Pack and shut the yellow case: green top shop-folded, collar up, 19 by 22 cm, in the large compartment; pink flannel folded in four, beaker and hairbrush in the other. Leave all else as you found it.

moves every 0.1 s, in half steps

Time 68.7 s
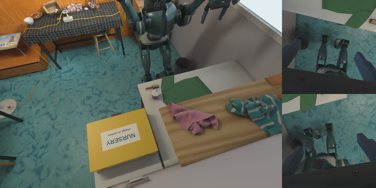C560 R516617445500600501404500472110e464593490 L603617446500600500404500473110e616598511

hold
R500496500 L500496500
R500484500e500484500 L500484500e500484500
R500470500e500468500 L500470500e502468502
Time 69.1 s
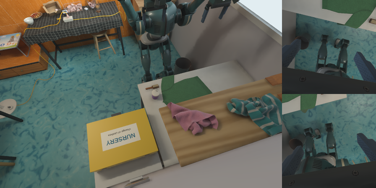C560 R516614445500600501404500472110e465591490 L603615446500600500404500473110e616596511

R500460500e500460500 L500458500e500460500
R500450500e504458499 L500450500e490458498
R500450500e504458499 L500450500e488456498
R500458500e500460500 L500458500e498458500
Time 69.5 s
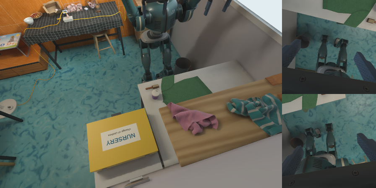C560 R516604445500600501404500472110e465582490 L604604446500600500404500473110e615587511

R500460500e500460500 L500460500e498458500
R500460500e500460500 L500460500e498460500
R500462500e498460500 L498462500e504462499
R500460500e500460500 L500462500e500460500
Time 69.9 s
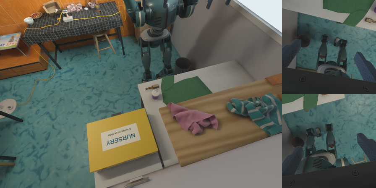C560 R516595445500600501404500472110e465573490 L603595446500600500404500473110e615578511

R500460500e500460500 L502460500e498460500
R500462500e500460500 L500460500e500460500
R500468500e496462501 L500468500e512464500
R500482500e492468501 L500482500e515470504
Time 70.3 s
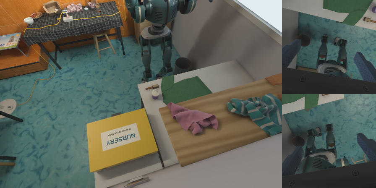C560 R516587445500600500404500472110e465564490 L603588446500600500404500473110e615569511

hold
hold
hold
hold
hold
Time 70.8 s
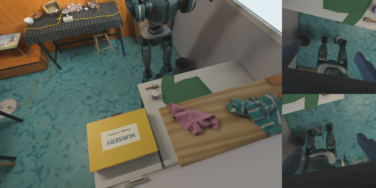C560 R516587445500600501404500472110e464563490 L604587446500600500404500473110e616568511

hold
B501498500
B501495500
B502492500
B503490500
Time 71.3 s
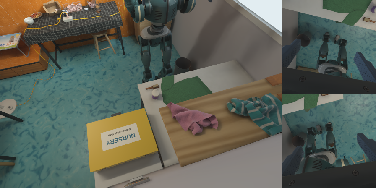C560 R514587444500600501404500472110e463563489 L602587445500600500404500473110e615568510

B504488500
B505485500
B505483500
B506480500
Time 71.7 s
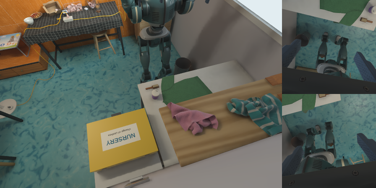C560 R509587440500600501404500472110e457563485 L596587441500600500404500473110e609568507

B507478500
B507476500
B508474500
B509472500
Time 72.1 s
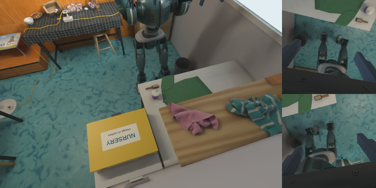C560 R499587434500600501404500472110e448563479 L587587435500600500404500473110e600568501

B509471500
B509469500
L500500500 B510467500
B510466499
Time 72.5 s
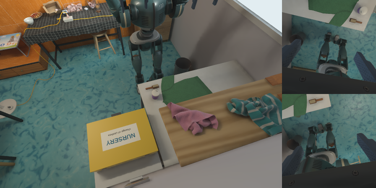C560 R487587426500600501404500472110e436563471 L575587427500600500404500473110e588568493

B511465499
B511464500
B511463500
B511462500
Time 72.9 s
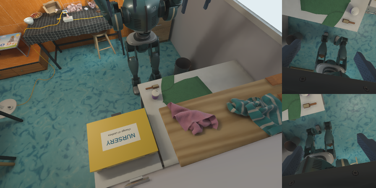C560 R473587417500600501404500472110e421563463 L561587418500600500404500473110e573568484

B512461500
B512461500
B512461500
B512461500
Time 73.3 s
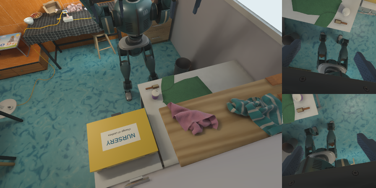C560 R457587407500600501404500472110e406563453 L545587408500600500404500473110e558568474

B512461500
B512461500
B512462500
B511463500
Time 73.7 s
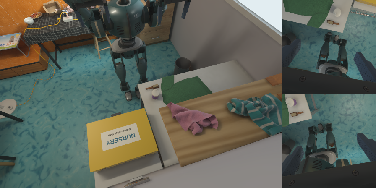C560 R442587398500600501404500472110e391563443 L530587398500600500404500473110e543568464

B511464499
B511464499
B511465500
B510467500
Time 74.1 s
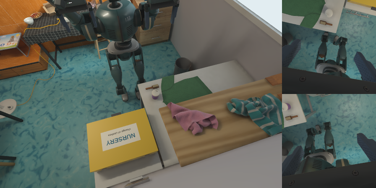C560 R428587389500600501404500473110e377563434 L515587389500600500404500474110e529568455

B510468500
B509470500
B508471500
B508473500
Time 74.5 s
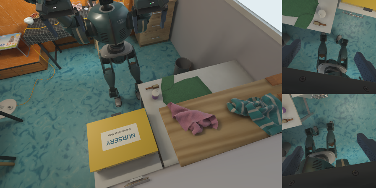C560 R416587381500600501404500473110e364563427 L503587382500600500404500474110e517568447

B508475500
B507478500
B506480500
B506482500
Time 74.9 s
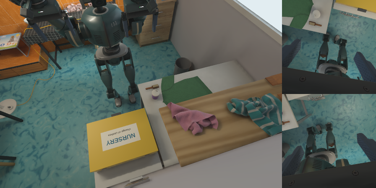C560 R407587375500600501404500473110e355563421 L494587376500600500404500474110e508568442

B505484500
B504486500
B503489500
B503492500
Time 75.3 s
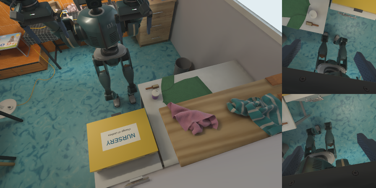C560 R402587372500600501404500473110e350563417 L489587373500600500404500474110e502568438

B502494500
hold
B502498500
B510495500
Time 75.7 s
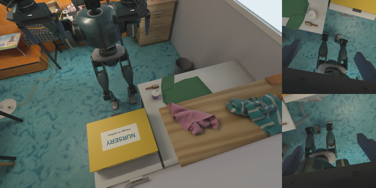C560 R400587371500600501404500473110e348563416 L487587371500600500404500474110e501568437

B522490500
B535484499
B545480499
B551477500
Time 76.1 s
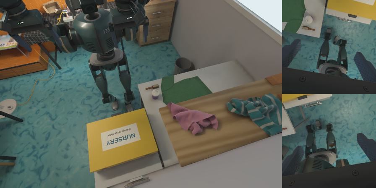C560 R397587356500600500404500473110e346563401 L485587356500600500404500474110e498568422

B554476500
B552477500
B547479500
B539482500
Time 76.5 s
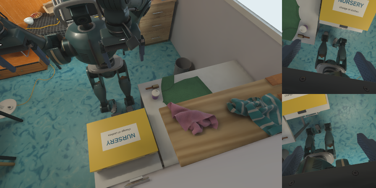C560 R394587333500600501404500473110e342563376 L482588333500600500404500474110e494568397

B528487499
B515493499
hold
hold
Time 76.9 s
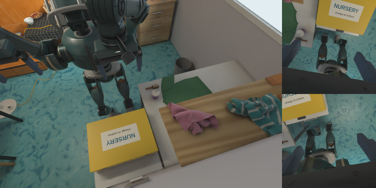C560 R392587321500600501404500473110e341563367 L479588322500600500403500474110e493568388

hold
hold
hold
hold
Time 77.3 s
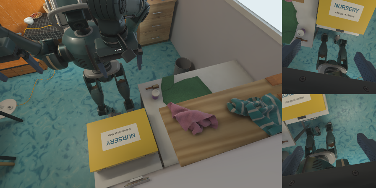C560 R392587322500600501404500473110e341563368 L480587322500600500403500474110e493568388

hold
R516530485492492501496e489510483
R530562471482484503491e481522466
R535570466480480503500e482526458
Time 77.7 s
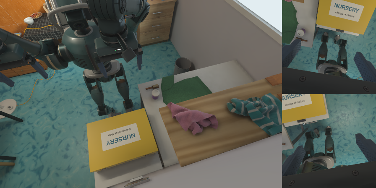C560 R395594319499600494406497467101e339565364 L480587323500600500403500474110e493568388

R536566468478480503496e485528456
R534566471478482503500e489530455
R534566473480482503496e495526464
R535564475480480503500
